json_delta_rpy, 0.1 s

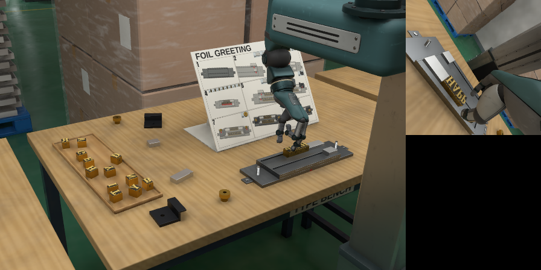R 336 -85 912, 1 26 -97, -100 -4 -3, 22, tips 15 21 124, 15 73 126, 6 43 74. Base. Camera -449 706 1450, 76 -49 -43, -54 -84 1

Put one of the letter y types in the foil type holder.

{"arm": {"position": {"x": 8.1, "y": 18.6, "z": 4.7}, "rotation": {"roll": 2.9, "pitch": -3.9, "yaw": 8.4}}}
